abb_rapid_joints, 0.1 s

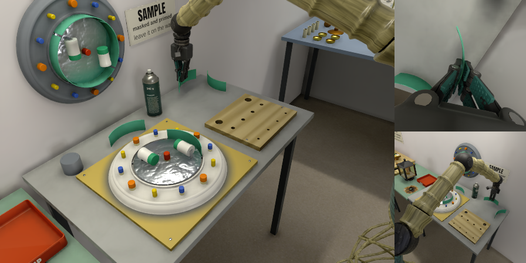R joints 118 24 -34 65 26 -52 60, 779 -760 68, 4 -1 -100, 93 -37 4, 4. Torso joints 630. Base. Camera 577 494 691, 9 -80 -59, -100 -9 -3
MoveAbsJ [118.1,23.5,-33.9,65.4,26.3,-52.4,59.8], vmax, fine, tool0;
g_MoveTo 3.5;
Set_torso [629.6];
Set_base [0.0,0.0,0.0];

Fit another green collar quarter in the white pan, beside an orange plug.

MoveAbsJ [122.2,19.8,-35.3,69.9,26.1,-53.3,62.3], vmax, fine, tool0;
g_MoveTo 0.0;
Set_base [0.1,0.0,0.0];
